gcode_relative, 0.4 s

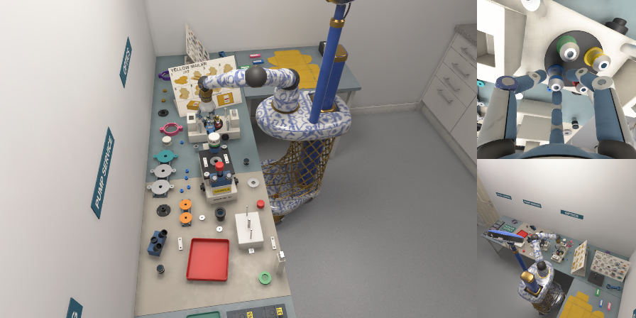R 498 10 924, 0 0 -100, -98 18 0, 36, tips 0 -26 146, 23 12 147, -22 14 147. Base. Camera 507 1347 2093, -9 -66 -75, -99 13 0

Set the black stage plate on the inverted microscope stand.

G91 G1 X0.0 Y0.2 Z13.5
